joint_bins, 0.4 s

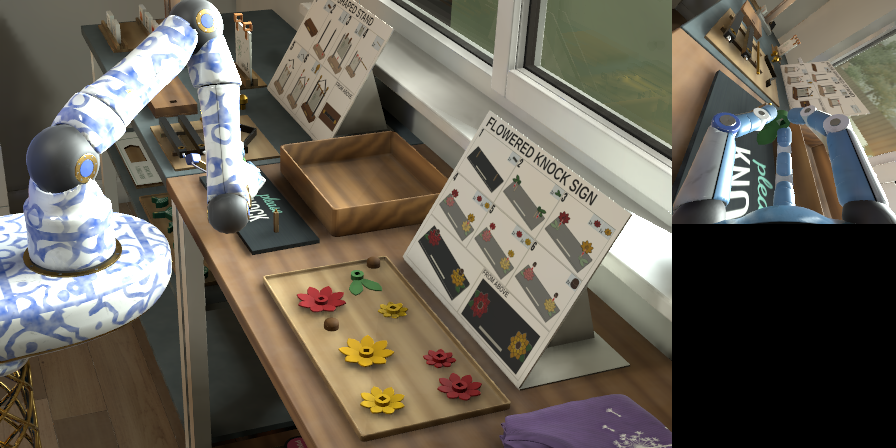R joints -31 58 -31 138 126 115 -112, 433 224 77, 41 91 -6, 81 -34 47, 18, tips 0 -18 147, 11 7 145, -16 10 147. Torso joints 474. Base. Camera -207 -1604 930, 38 81 -46, 91 -41 2

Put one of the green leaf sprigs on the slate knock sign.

141 130 140 125 122 122 118 5 128 128 128 128 128 128 128 128 128 129 128 128 128
